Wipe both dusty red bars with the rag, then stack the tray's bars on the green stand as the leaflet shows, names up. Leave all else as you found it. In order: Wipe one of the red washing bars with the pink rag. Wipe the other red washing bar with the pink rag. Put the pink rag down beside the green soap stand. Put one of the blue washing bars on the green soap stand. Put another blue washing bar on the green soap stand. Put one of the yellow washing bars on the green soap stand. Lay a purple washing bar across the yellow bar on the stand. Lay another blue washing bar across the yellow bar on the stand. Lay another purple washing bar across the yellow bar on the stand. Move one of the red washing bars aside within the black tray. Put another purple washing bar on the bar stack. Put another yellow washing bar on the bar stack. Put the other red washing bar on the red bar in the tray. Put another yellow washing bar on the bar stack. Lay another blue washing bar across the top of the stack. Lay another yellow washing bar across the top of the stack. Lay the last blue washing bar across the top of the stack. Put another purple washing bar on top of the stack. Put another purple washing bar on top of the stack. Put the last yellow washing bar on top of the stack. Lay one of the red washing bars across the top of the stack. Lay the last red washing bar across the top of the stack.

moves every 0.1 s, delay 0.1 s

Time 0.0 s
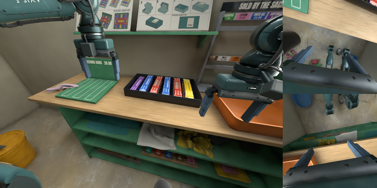C533 R565552304501600500402501519110e622512257 L463534337501600500598499481110e405494292 E511533

hold
R500498500 L500498500
R500491500e500492500 L500492500e500492500
R500483500e500483500 L500483500e500483500
R500476500e500477500 L500476500e500477500
R500474500e499476500 L500473500e501476500
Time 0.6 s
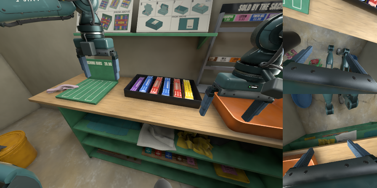C533 R565552304501600500402501519110e622510257 L463534337501600500598499481110e405492292 E511533

R500475500e499477500 L500475500e501477500
R500477500e500478500 L500476500e501478500
R500480500e500479500 L500480500e500479500
R500480500e500479500 L500480500e500479500
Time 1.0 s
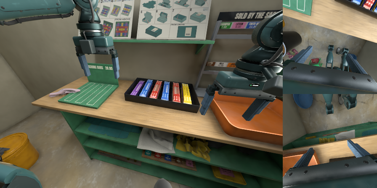C533 R565550304501600500402501519110e621510257 L463532338501600500598499481110e406492292 E511533

R500480500e500479500 L500480500e500479500
R500481500e501480500 L500482500e499480500
R500488500e501484500 L500488500e498483501
hold
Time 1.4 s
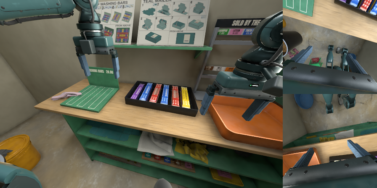C533 R565551304501600500402501519110e622511257 L463533338501600500598499481110e405493292 E511533

R500500500
hold
hold
hold
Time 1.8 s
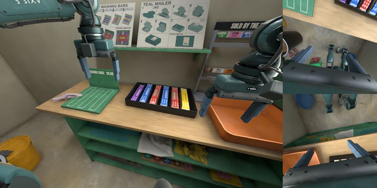C533 R565552304501600500402501519110e622512257 L463535337501600500598499481110e405494292 E511533

E495500
E478498
E448495
E414491
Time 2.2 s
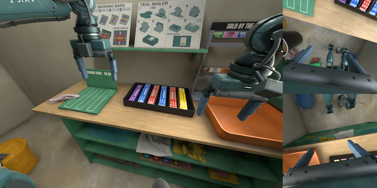C532 R559552308501600500401501512110e619512266 L455535334501600500599499489110e401494285 E507532

E383487
E361485
E350484
E353485
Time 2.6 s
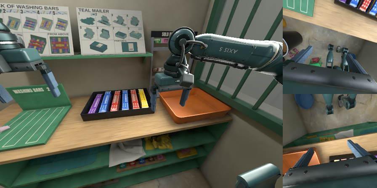C529 R512554327501600500408501460110e585513320 L409536297501600500592499540110e387495227 E477529

E367486
E394489
E429493
hold
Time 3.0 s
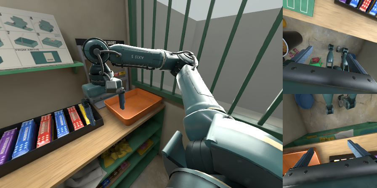C526 R464555320501600500438501422110e532514349 L388537245501600501562499579110e401496173 E448526

hold
hold
hold
hold
hold
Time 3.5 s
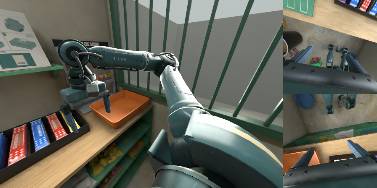C526 R459555317501600500443501418110e525514350 L387537238501600501557499582110e405496167 E445526

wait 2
R500500501500502500500
R499500501500505500500
R497501502500508500500
R496501503500511501500e497505502
R496502504500514501500e497508503
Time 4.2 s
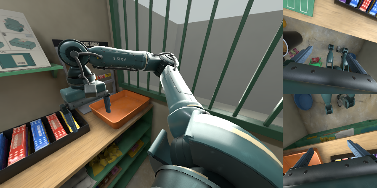C526 R458555318500600500436501423110e524515351 L387537238501600501557499582110e405496167 E445526

R495502505500517501500e496507502
R494502506500520501500e497507502
R493503507500523501500e496509503
R493504508500526501500e496509503
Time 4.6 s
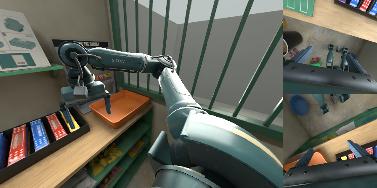C526 R456556320499600501418500442110e523518352 L387537238501600501557499582110e405496167 E445526

R492504509499528502500e496510503
R492505510499530502500e496511503
R492505511499533501500e496512503
R491506512499535501500e495513503
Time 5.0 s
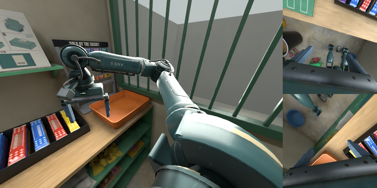C526 R453558324497600501402497480110e521523353 L387537238500600501557499582110e405496167 E445526

R491507512499537502500e495514503
R492507513499539502500e496514503
R493508514498541501500e497516503
R493509514498541501500e496515502
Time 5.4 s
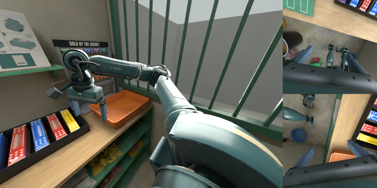C526 R449561329495600501406495534110e519529354 L387537238500600501557499582110e405496167 E445526

R493510514498542501500e497515502
R494510515498543501500e497516502
R495511515497543501500e498517502
R496512516497542501500e500517502
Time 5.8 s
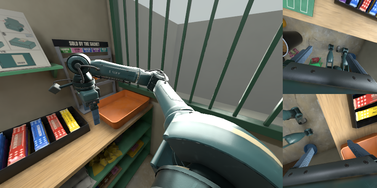C526 R447564335495600501443496582110e518535355 L387537238501600501557499582110e405496167 E445526

R497512516498542500500e498515501
R498512515498542500500e500515501
R498512514498541500500e500515501
R499512515498540499500e500514501
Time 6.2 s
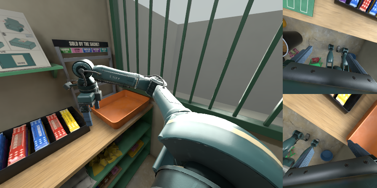C526 R446570342495600501499499600110e518542355 L387537238501600501557499582110e405496167 E445526

R500513514498538499500e499514500 Le500501501
R501513513498536499500e501514500
R502512512499533499500e502512500
R503511512499531499500e502511500
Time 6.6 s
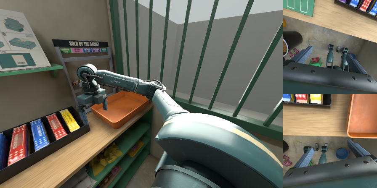C526 R446574347497600500551501586110e518547355 L387536238501600501557499582110e405496167 E445526

R502510511499528499500e500512499
R502510510499526499500e501511499
R502509508499523499500e500509499
R503508507500519499500
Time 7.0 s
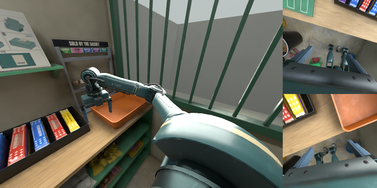C526 R447580352499600500580501560110e518552355 L387537238500600501557499582110e405496167 E445526

R502506505500515499500
R502504504500512499500
R501503503500508500500
R501502502500505500500
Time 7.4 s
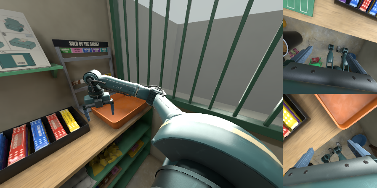C526 R448581354500600500591500541110e519552355 L387537238501600501557499582110e405496167 E445526

hold
hold
hold
B501501502
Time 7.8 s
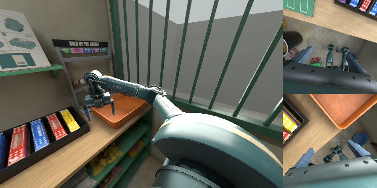C526 R448582354500600500592500539110e519553355 L387537238501600501557499582110e405496167 E445526

B504503509
B509506519
B515509529
B520513539
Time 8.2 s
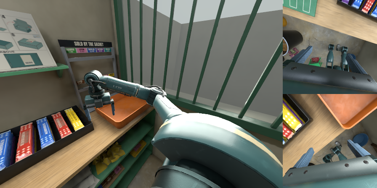C526 R448582354500600500592500539110e519553355 L387537238500600501557499582110e405496167 E445526

R499501500 B525516548
B528519556
B531522564
B534525570
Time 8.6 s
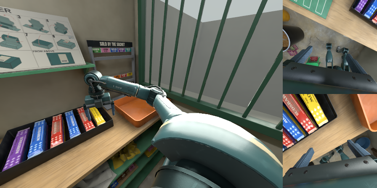C526 R448582354500600500592500539110e519553355 L387537238500600501557499582110e405496167 E445526

B537526576
B539528579
B540529582
B541530584
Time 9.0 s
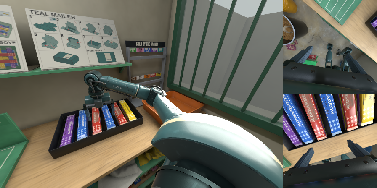C526 R448582354500600500592500539110e519553355 L387537238500600501557499582110e405496167 E445526

B541530585
B541529584
B540528582
B538527579
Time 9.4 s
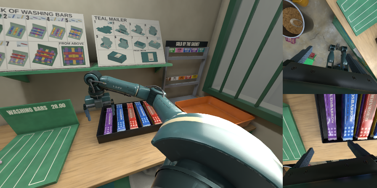C526 R448582354500600500592500539110e519553355 L387537238501600501557499582110e405496167 E445526

B535526573
B533524568
B530521562
B527518554
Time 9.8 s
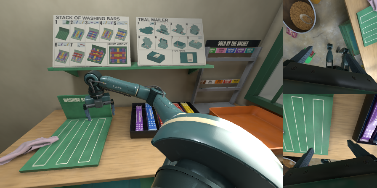C526 R448582354500600500592500539110e519553355 L387537238501600501557499582110e405496167 E445526

B523515545
B518512536
B513509527
B508505516
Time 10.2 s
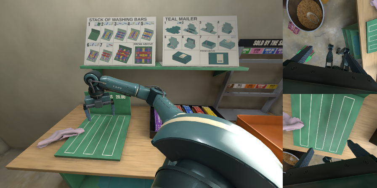C526 R448582354500600500592500539110e519553355 L387537238501600501557499582110e405496167 E445526

hold
hold
hold
hold
